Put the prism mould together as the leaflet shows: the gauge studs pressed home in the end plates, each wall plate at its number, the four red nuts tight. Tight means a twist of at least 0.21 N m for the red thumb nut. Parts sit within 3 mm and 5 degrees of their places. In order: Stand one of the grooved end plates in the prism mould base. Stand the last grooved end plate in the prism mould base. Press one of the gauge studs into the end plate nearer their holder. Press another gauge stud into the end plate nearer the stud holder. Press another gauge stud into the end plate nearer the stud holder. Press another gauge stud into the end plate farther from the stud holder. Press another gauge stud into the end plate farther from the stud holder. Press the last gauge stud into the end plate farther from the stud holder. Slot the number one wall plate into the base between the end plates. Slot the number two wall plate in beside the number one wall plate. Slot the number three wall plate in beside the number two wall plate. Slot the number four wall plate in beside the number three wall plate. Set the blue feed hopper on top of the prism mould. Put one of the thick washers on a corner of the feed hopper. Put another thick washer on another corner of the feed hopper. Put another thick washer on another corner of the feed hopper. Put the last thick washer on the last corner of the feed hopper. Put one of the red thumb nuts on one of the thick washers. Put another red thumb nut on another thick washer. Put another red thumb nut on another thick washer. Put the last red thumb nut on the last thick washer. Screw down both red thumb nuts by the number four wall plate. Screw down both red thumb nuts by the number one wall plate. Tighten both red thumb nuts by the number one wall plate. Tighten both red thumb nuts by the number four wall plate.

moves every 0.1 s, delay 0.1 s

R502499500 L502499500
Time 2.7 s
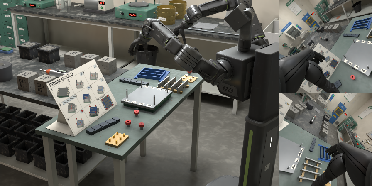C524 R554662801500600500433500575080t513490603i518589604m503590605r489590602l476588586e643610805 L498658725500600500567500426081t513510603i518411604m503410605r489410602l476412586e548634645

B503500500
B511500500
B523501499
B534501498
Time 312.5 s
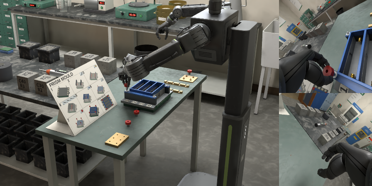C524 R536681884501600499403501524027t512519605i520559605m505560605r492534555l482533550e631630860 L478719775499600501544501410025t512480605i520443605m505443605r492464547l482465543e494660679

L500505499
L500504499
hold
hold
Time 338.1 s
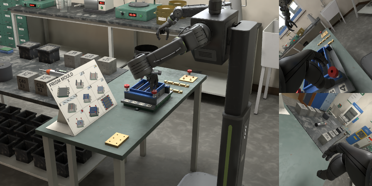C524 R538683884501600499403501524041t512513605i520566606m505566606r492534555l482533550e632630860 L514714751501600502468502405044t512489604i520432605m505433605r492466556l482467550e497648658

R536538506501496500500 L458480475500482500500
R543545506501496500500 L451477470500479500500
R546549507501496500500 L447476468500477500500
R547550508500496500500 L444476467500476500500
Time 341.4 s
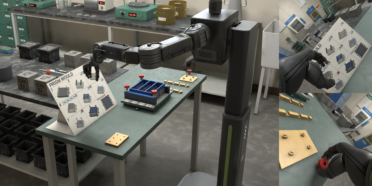C524 R585744893499600499400499507026t513520605i520558606m505559605r492534556l482533550e639646855 L437681707500600500572500430044t512489604i520432605m505433605r492466556l482467550e508630639

Rt501509498i499498499m500497499r500500499l500500499
Rt501511498i499497499m500495499r500500497l501500498
R501497499
R500492497i499495499l501500498
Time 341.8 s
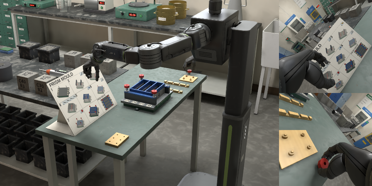C524 R585744893499600499400499507025t513521604i520558605m506559606r492534554l482533548e639646855 L437681707500600500572500430044t512489604i520432605m505433605r492466556l482467550e508630639

R497486490501498500500r500500498l500500498
R491481479500495500500r500500498l500500498
R485478465500490500500
R478479452500487500500t501510498m499495498r500500498l500500498
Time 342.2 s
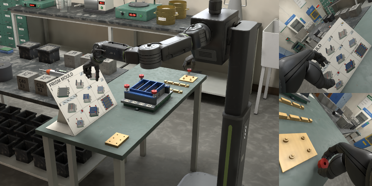C524 R584740890500600500400500504024t513521605i520558605m506559606r492533551l482533546e642640855 L437681707500600500572500430044t512489604i520432605m505433605r492466556l482467550e508630639

R474480442500484500500t501511498i500495499m499494498r500500498
R472482437500483500500t501513497i499494499r500500498l500501498
R470482434499482501500m500494498r500501498
R470482434499482501500
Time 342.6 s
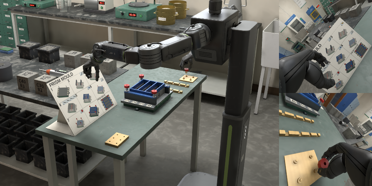C524 R575733871500600501401500486024t513522605i520557606m505559605r492533549l482534544e644635855 L437681707500600500572500430044t512489604i520432605m505433605r492466556l482467550e508630639

R470483433499482501500l500501499
R470483434500482500500
R469483433500482500500i500494498r499501499
R470483433500482500500
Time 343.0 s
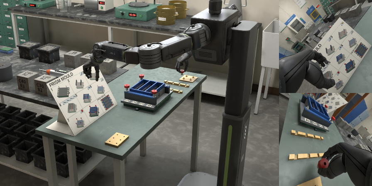C524 R565728849500600500406500466024t513522605i520557606m505559605r492534548l482535543e642637856 L437681707500600500572500430044t512489604i520432605m505433605r492466556l482467550e508630639

R470483434500482500500e483523502
R471483434500482500500e479526502
R471483435499483501500
R471482435499483501500
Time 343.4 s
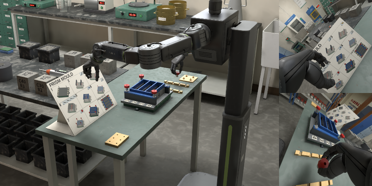C524 R555723827500600501415501447024t513521605i520557605m505559605r491535547l482535543e636644857 L437681707500600500572500430044t512489604i520432605m505433605r492466556l482467550e508630639

R470482435500482501500
R471483434500482500500
R473486438500483500500
R476490446500486500500
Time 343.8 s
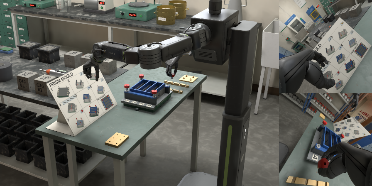C524 R545717806500600500427500431024t513521605i520557605m505559605r491535547l482535543e622656856 L437681707500600500572500430044t512489604i520432605m505433605r492466556l482467550e508630639

R482495459500489501500
R489501473499493501500
R495503486499496501500
hold
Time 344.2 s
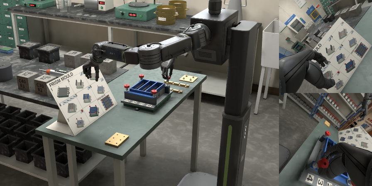C524 R539716793500600500436500423024t513521605i520557605m505559605r491535547l482535543e613662853 L437681707500600501572500430044t512489604i520432605m505433605r492466556l482467550e508630639

hold
R501500500500500500500
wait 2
R502501501
R503502501
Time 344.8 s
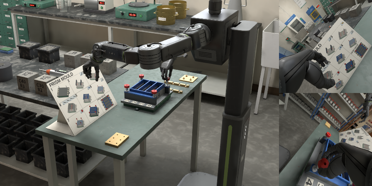C524 R538717792500600500437500423024t513521605i520557605m505559605r491535547l482535543e612663853 L437681707500600501572500430044t512489604i520432605m505433605r492466556l482467550e508630639

R503504501500500501500
R503505501
R503506500501500501500
R503507500501500501500
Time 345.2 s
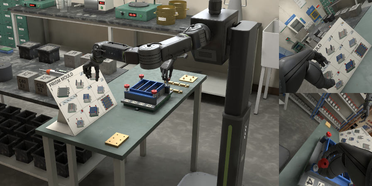C524 R539718792499600500437499423024t513521605i520557605m505559605r491535547l482535543e613663853 L437681707500600501572500430044t512489604i520432605m505433605r492466556l482467550e508630639

R503507500
R502506500
R502505500
R501504500
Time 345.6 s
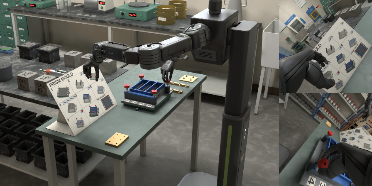C524 R539720792498600501437500423024t513522605i520557605m505559605r491535547l482535543e613664852 L437681707500600501572500430044t512489604i520432605m505433605r492466556l482467550e508630639

hold
hold
hold
R501501501500515500500t501518494i498491498m500491497r500501500
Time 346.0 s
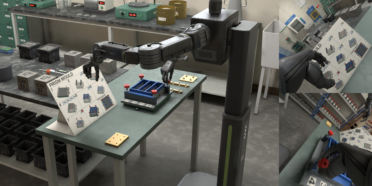C524 R539721792498600501437499422023t513521605i520557605m505558605r491535547l482535543e613664852 L437681707500600501572500430044t512489604i520432605m505433605r492466556l482467550e508630639

R501501501499530500500t501523492i498489497m500489496
R502501500499542500500t501523492
R501501501499547501500t502523492i498488497m500488496
R501501501499548501500
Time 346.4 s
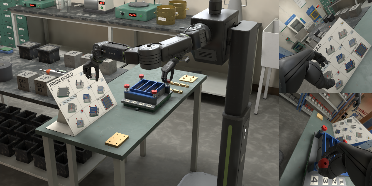C524 R539721792499600501412499452022t511523604i520557605m505559605r491536547l482535543e619669849 L437681707500600501572500430044t512489604i520432605m505433605r492466556l482467550e508630639

R501501501499546501500
R501501502500534501500
hold
hold
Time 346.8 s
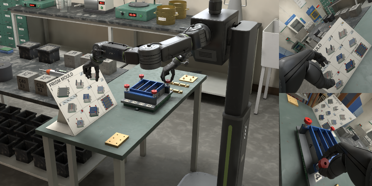C524 R539721791498600500400498491022t511523604i520557605m506559605r491536547l482535543e622677842 L437681707500600501572500430044t512489604i520432605m505433605r492466556l482467550e508630639

hold
hold
R501501502500501500500
hold
Rt504523492i498488496m499487495
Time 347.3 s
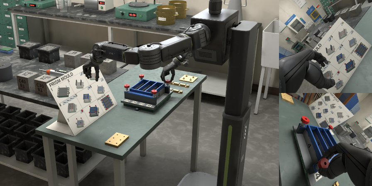C524 R539721791498600500400498493023t512523604i520557605m506559605r491536547l482535543e622678842 L437681707500600501572500430044t512489604i520432605m505433605r492466556l482467550e508630639

hold
R502500501
Rt501512497i499494499m500494498
Rt499500500i500500501m501500500
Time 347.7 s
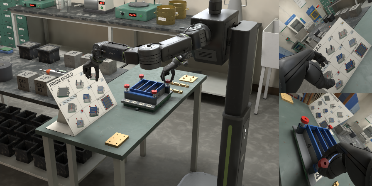C524 R539721792498600500400498494023t513522604i520557605m506559605r491536547l482535543e622678841 L437681707500600501572500430044t512489604i520432605m505433605r492466556l482467550e508630639

R502499500t499499500i500501500m500501500
R502498500t499499500i500501500m500501500
R501495500t500498500i500501500m500502500
R501491500t500497500i500502500m500502500
R501487500t500491500i499508500m500508500r500500501l500500501
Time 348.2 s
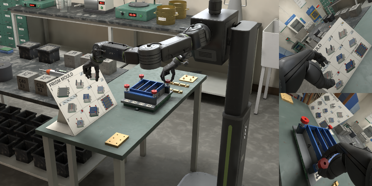C524 R539720792498600501400498494029t512519605i520560606m506562605r491536547l482535543e622678842 L437681707500600501572500430044t512489604i520432605m505433605r492466556l482467550e508630639

R501484500i499508499m500507500r500497503l500498505
R501486501m500504500r500498505l500499504
Rr500499503l500499502
Rr500500502l501499502
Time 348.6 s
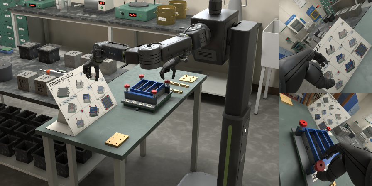C524 R539715792498600500400498494044t512512605i519568605m506568605r492534552l482534547e621677842 L437681707500600501572500430044t512489604i520432605m505433605r492466556l482467550e508630639

Rr500500502l501499502
Rl501499502
Rr500500502
Rr500500502l500500501
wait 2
R501500501
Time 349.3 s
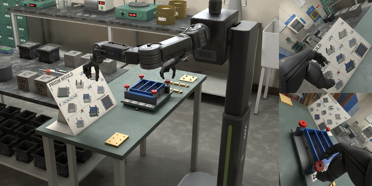C524 R539715792498600500400498494044t512511605i519568605m506568605r492534555l482532550e621677843 L437681707500600501572500430044t512489604i520432605m505433605r492466556l482467550e508630639

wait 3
R502497500e498495503 L501497500
R502491500e498488503 L501490500e499491501
R501482500e498480502 L501481500e499482501
R501473500e499475501 L502472501e499475501
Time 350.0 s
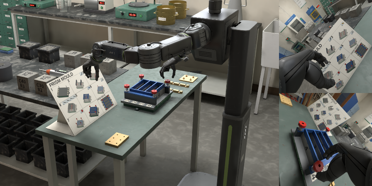C524 R539713792498600501400498494044t512511605i519568605m506568605r492534555l482532550e620674843 L437678707500600501572500430044t512489604i520432605m505433605r492466556l482467550e508628639

R502468500e499472501 L502468501e499472501
R502468500e499472501 L502467500e499472501
R501473501e500473500 L502472500e499473501
R501481500e501477499 L501481500e499478501
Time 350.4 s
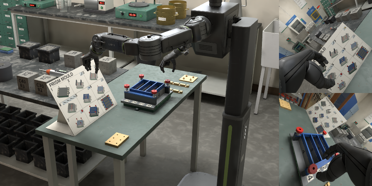C524 R539702792498600501400498494044t512511605i519568605m506568605r492534555l482532550e620665844 L437668707500600501572500430044t512489604i520432605m505433605r492466556l482467550e508619639

hold
hold
hold
L502498500
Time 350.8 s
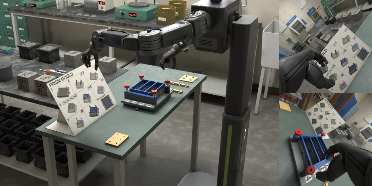C524 R539700792498600500400498494044t512511605i519568605m506568605r492534555l482532550e620661843 L437666707500600501572500430044t512489604i520432605m505433605r492466556l482467550e508615639

hold
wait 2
Lt513495501i500491500m500496501r500500501
R501500501 Lt536476494i501476495m500483502r500502512l500501505
Lt545457481i502460486m499464497r497480539l497494525
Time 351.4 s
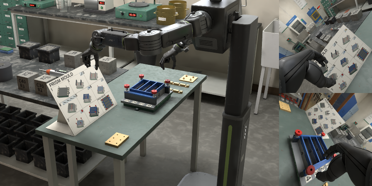C524 R539700792498600500400498494044t512511605i519568605m506568605r492534555l482532550e620661843 L437666707500600501572500430046t528483605i520422605m505427607r492467559l482467551e508615639

Lt531443467i502459479m499450485r494437540l489464537
Lt503445462i501476485m498462484r494412510l481437519
Lt488464474i500490492l486441499
Lt487484490i500495495m499492493r500477489l494470491
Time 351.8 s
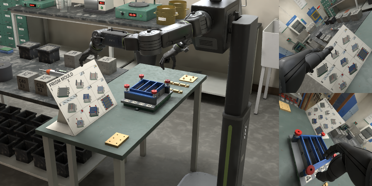C524 R539700792498600500400498494044t512511605i519568605m506568605r492534555l482532550e621661843 L437666707500600501572500430026t556419565i522384586m504377592r485386590l465411583e508615639

Lt492496500i501500500m500502502r500498498l499490493
Lt494505508i501509508m500542516r501520512l500504502
Lt490512513i502518514m501582499r504563508l507535510
Lt484516513i502520514m501580463r506582475l515563491
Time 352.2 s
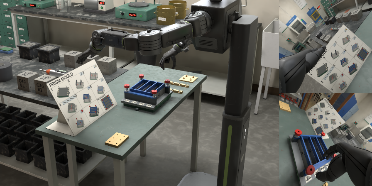C524 R539700792498600500400498494044t512511605i519568605m506568605r492534555l482532550e621661843 L437666707500600501572500430002t545420572i523391592m504421606r487409600l466414584e508615639

Lt484513508i501515509m500547451r505559453l516556466
Lt488508504i500509504r502522457l512527461
Lt495504500i500505502m500501489l504504476
Lt499502501m500500494
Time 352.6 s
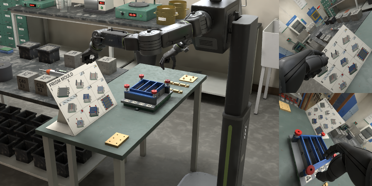C524 R539700792498600500400498494044t512511605i519568605m506568605r492534555l482532550e621661843 L437666707500600501572500430000t528433579i524407601m504467558r492469553l482469549e508615639

Rt501500500 Lt500502500m500499496r500499496l500500497
Rt513505501i501509500m500503501r500500501 Lr500499497
Rt536524494i502525496m499514501r500500513l500500504
Rt544543481i503542484m499536497r497522540l497507525
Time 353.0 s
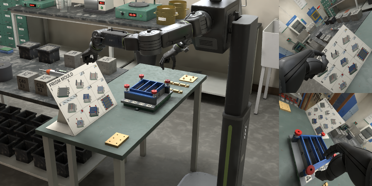C524 R539700792498600500400498494045t528517605i520579605m506573607r492533559l482532551e621661843 L437666707500600501572500430000t528434579i525408602m504466554r492468550l481469546e508615639

Rt531557466i502540479m498548487r494565540l489536537 Lt499500500
Rt504554462i500523485m498540483r494582514l482564520
Rt487536475i500508493r497563489l487562497
Rt491515489i500504495m500509492r500527485l495532489
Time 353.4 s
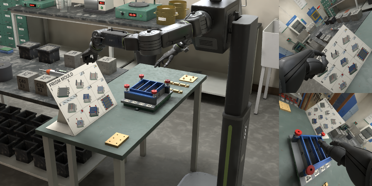C524 R539700792498600500400498494026t555581566i522616586m504623592r485610592l466590582e621661843 L437666707500600501572500430000t527434580i525408602m504466554r492468549l481469546e508615639

Rt495503499i501500500m500498501r500508494l500511492
Rt496494508i502493507m500459517r501482511l501496503
Rt489488513i502480515m500419500r504435510l506464512
Rt481484513i501478515m501419465r506416477l514435494
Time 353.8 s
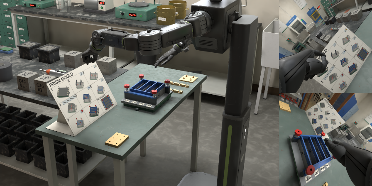C524 R539700792498600500400498494003t546579572i524609592m503581606r487591600l468589583e621661843 L437666707500600501572500430000t527434580i525408602m504466554r492468549l481469546e508615639

Rt482487510m502452451r504440453l513441467
Rt488492504i500492504m501487467r502479454l514471461
Rt495498499l505495477
Rt499499499i500498501m500500494l500501492
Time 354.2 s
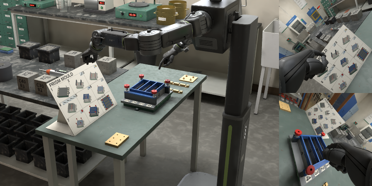C524 R539700792498600500400498494000t528567580i524593601m505533558r491532551l482530550e621661843 L437666707500600501572500430000t527434580i525408602m504466554r492468549l481469546e508615639

R502500500t500499500l500500498 L502500501
R506504503500499500500t500498500m500501497l500500498 L508503503500501500500
R511510507500498500500t500499500l500500498 L515508505500502500500
R520520514501497499500t499500500 L528516509500504500500
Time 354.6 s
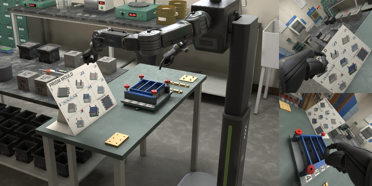C524 R540701793498600501400498493000t528566579i524592602m505534554r492532549l481531547e622660844 L439667708500600500571500430000t527434580i525408602m504466554r492468549l481469546e508615639

R527528519501496499500 L539523513500505501500
R532533522501495499500 L549529516500507501500
R533534523501494499500 L555533518500508500500
R528529520 L557535519500508500500
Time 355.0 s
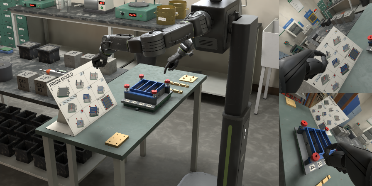C524 R550711799500600502401500488000t527566579i524592602m505534554r492532549l481531546e632654847 L453676712499600500566501425000t527434580i525408602m504466554r492468549l481469546e512616635

R521522515500496500500 L557536519500509500500
R512513508500498500500 L557536519500509500500
R507506504 L557536518500509499500
L558536519500508499500
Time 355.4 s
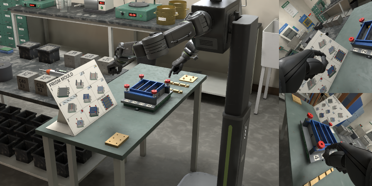C524 R555717803500600502401500484000t527566579i524592602m505534554r492532549l481531546e636650848 L471688718499600500558501419000t527434580i525408602m504466554r492468549l481469546e513618635

L558536519500508500500
L558536519500508500500
L558535518500509500500
L558536518500509500500e492525514
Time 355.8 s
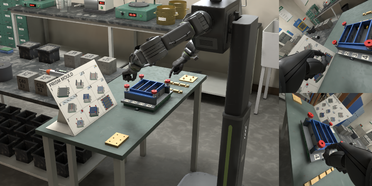C524 R555717803500600502401500484000t527566579i524592602m505534554r492532549l481531546e636650848 L490701725499600499551500414000t527434580i525408602m504466554r492468549l481469546e511625637

L557535518500508500500e492529517
L555534518500508500500
L550531517501507500500
L541525513501506500500
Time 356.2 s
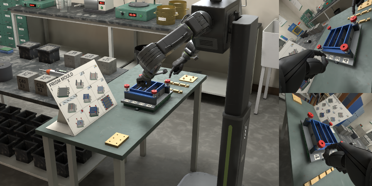C524 R555717803500600502401500484000t527566579i524592602m505534554r492532549l481531546e636650848 L508712731498600499542500409000t527434580i525408602m504466554r492468549l481469546e509635643

L530518509500504500500
L518510505500503500500
hold
hold
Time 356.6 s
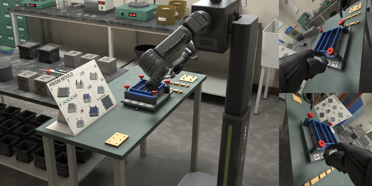C524 R555717803500600502401500484000t527566579i524592602m505534554r492532549l481531546e636650848 L516717733498600500539500408000t527434580i525408602m504466554r492468549l481469546e509640646

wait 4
R500500499
hold
hold
R501499499
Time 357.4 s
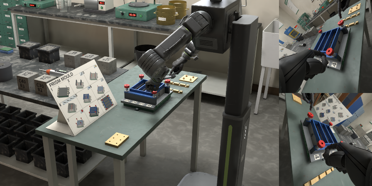C524 R555717803500600502401500484000t527566579i524592602m505534554r492532549l481531546e636650848 L516717733499600500539500408000t527434580i525408602m504466554r492468549l481469546e509640646

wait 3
R501504499 L501504500
R501508499 L501509500
R501511498 L502512500
R501511497 L501512500
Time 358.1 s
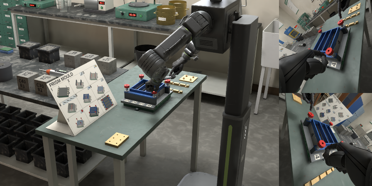C524 R555719803500600502401500484000t527566579i524592602m505534554r492532549l481531546e636651847 L516719733499600500539500408000t527434580i525408602m504466554r492468549l481469546e509642646

R504508491 L498508506500499501500
R506504485 L496504513
R503501482 L498501517
R499499481 L502501518
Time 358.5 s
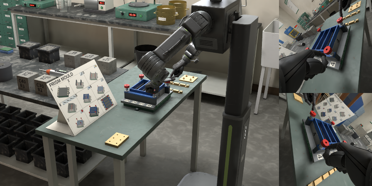C524 R556721800500600502401500484000t527566579i524592602m505534554r492532549l481531546e636654845 L515722736498600500539501408000t527434580i525408602m504466554r492468549l481469546e508645649

R496499483 L506501516
R494499484 L508501514
R492500488i502504499 L511500511i503498499e496507512
R489500491i503509497 L514500508i505498499
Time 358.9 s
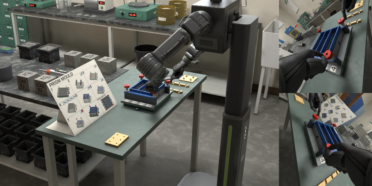C524 R555721795500600502401500485000t527566579i522584605m505534554r492532549l481531546e635658842 L516722741498600500540501408000t527434580i520407602m504466554r492468549l481469546e507648653

R488501496i503511496 L517500504
R487501500i501512496 L517499501i506504501
R488500505i500510496 L516499496i504504502
R489500509i499507497 L513499492i504505502
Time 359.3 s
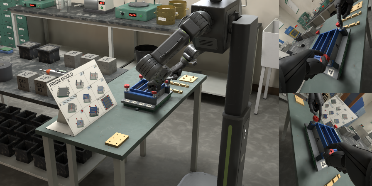C524 R551722793500600502401500484000t527566579i528592602m505534554r492532549l481531546e632661841 L520722743498600500540501408000t527434580i525402599m504466554r492468549l481469546e508650655

R492500512i498504498 L510499488i502506502
R495500514i496502499 L506499486i500508503
R500499515i496502499 L501499486i499508503
R504499514i495498501 L497499486i498507503
